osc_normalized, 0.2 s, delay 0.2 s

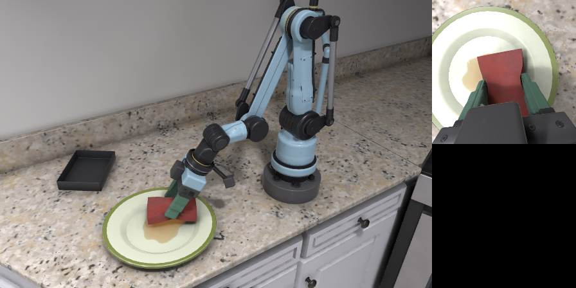R 282 203 45, 47 17 -86, 34 -94 0, 59. Camera 16 906 682, 18 -83 -53, -97 -22 1

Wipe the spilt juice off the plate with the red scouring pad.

[0.094, 0.048, -0.013, 0.000, 0.000, 0.000, -0.23]
